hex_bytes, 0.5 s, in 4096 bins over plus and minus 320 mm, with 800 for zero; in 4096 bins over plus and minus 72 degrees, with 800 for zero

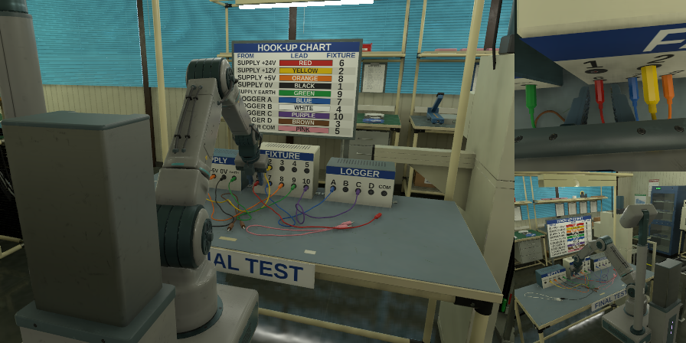R -3 412 1294, 15 86 48, 95 0 -31, 28. Base. Camera 466, 0 28 96, 100 0 0

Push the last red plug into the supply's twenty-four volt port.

78D88266E7E1800834BE5800800800
